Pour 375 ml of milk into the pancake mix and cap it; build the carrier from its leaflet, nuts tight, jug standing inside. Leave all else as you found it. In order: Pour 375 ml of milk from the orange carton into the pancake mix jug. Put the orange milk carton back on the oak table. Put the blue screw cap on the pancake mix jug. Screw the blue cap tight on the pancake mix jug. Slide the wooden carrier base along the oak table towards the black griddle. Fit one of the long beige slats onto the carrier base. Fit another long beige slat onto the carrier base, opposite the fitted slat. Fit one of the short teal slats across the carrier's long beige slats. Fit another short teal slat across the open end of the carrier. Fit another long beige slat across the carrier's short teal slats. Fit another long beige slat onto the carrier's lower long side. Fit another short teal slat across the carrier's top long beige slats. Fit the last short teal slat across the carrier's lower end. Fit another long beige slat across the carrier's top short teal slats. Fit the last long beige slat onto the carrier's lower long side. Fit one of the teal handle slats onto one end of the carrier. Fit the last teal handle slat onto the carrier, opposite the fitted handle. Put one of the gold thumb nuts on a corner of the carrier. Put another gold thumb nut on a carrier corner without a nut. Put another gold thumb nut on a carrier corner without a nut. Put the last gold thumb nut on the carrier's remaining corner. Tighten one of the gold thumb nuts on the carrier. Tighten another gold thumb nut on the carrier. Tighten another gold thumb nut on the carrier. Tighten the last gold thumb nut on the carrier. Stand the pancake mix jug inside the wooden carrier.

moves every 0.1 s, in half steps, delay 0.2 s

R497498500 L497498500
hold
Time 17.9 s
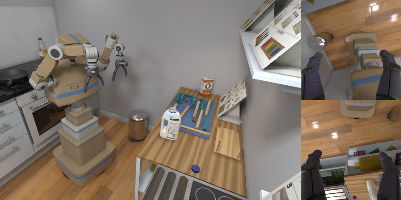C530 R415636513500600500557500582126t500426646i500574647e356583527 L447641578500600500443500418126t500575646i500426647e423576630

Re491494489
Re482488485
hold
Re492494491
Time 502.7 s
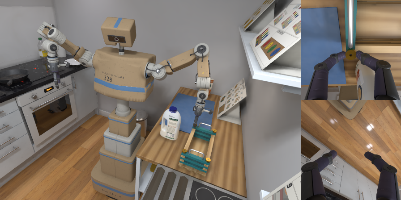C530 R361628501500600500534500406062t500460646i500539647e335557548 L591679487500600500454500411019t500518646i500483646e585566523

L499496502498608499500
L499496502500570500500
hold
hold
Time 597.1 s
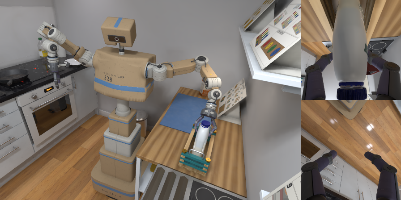C530 R361628501500600500534500406062t500460646i500539647e335557548 L592665449476580445591500459058t500537646i500463646e592589539

hold
L499498502t500483497i500527494
L499500504t500495499i500508499
L499502507t500501500i500499500
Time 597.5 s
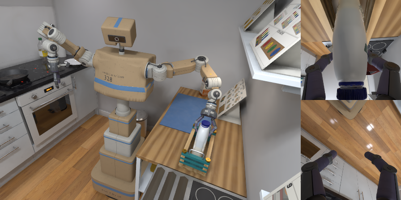C530 R361628501500600500534500406062t500460646i500539647e334557548 L592665449476580445591500459058t500537646i500463646e592589539

Lt500503500i500497500
Lt500505500i500495500
Lt500517500i500483500
Lt500522499i500477499
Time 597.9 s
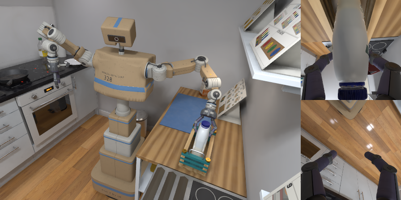C530 R361628501500600500534500406062t500460646i500539647e334557548 L592665449476580445591499459066t500541646i500459647e592589539

Lt500516499i500485499
L499496502t500505500i500495500
Lt500498500i500501500
hold
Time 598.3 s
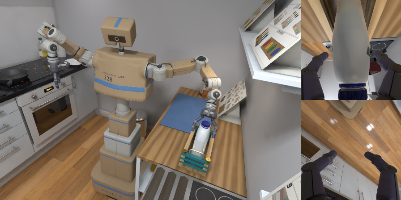C530 R361628501500600500534500406062t500460646i500539647e335557548 L592666450476580445591500459105t500562645i500440646e592589539

Lt500498500i500501500
hold
hold
hold
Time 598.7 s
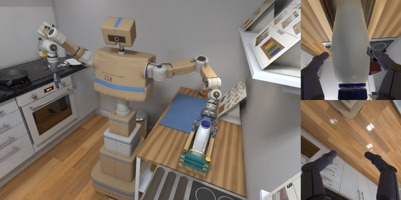C530 R361628501500600500534500406062t500460646i500539647e335557548 L592666450476580445591500459101t500559646i500442647e592589539

L499494502
hold
L499494504
L501492508
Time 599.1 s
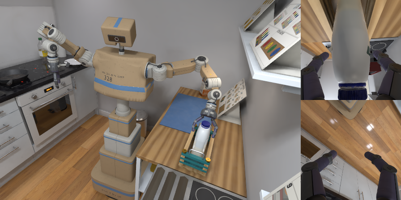C530 R361628501500600500534500406062t500460646i500539647e335557548 L592665449476580445591500459100t500558646i500442647e592589539

L506478518
L510460529
L513444540
L518434547
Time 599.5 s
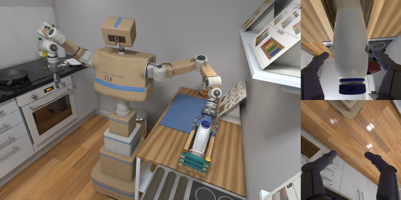C530 R361628501500600500534500406062t500460646i500539647e335557548 L593663451476580445591499459100t500558646i500442647e592588540

L521426549
L522422552
L523420553
L523420553
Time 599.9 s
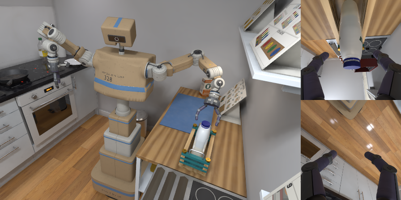C530 R361628501500600500534500406062t500460646i500539647e335557548 L597649461476580445591499459100t500558646i500442647e587581548

L520428548e480482520
L517438543e496508515
L515448536e502516510
L511460527e502506501
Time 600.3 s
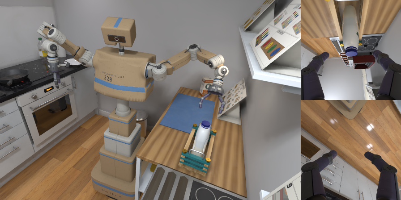C530 R361628501500600500534500406062t500460646i500539647e335557548 L602634471476580445591499459100t500558646i500442647e581573553

L504476517e503500497
hold
hold
hold
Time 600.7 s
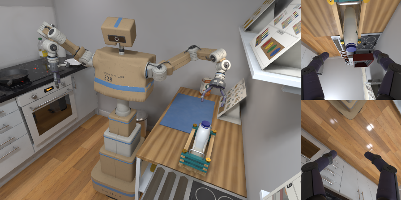C530 R361628501500600500534500406062t500460646i500539647e335557548 L604627476476580445591499459100t500558646i500442647e581575555

hold
hold
hold
hold
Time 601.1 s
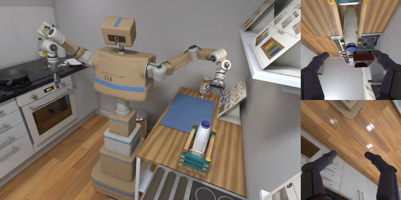C530 R361628501500600500534500406062t500460646i500539647e335557548 L604628475476580445591500459100t500558646i500442647e581575555

hold
hold
hold
hold
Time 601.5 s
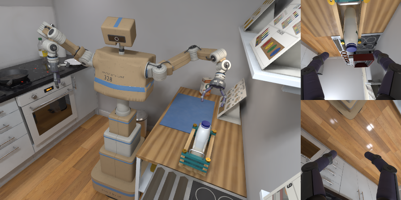C530 R361628501500600500534500406062t500460646i500539647e335557548 L604628475476580445591500459100t500558646i500442647e581575555

hold
hold
hold
hold
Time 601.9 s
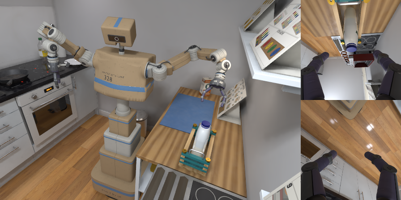C530 R361628501500600500534500406062t500460646i500539647e335557548 L604628475476580445591500459100t500558646i500442647e581575555

hold
hold
hold
hold
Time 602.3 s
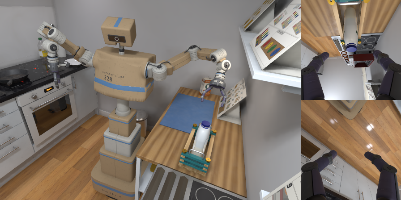C530 R361628501500600500534500406062t500460646i500539647e335557548 L604628475476580445591500459100t500558646i500442647e581575555

done
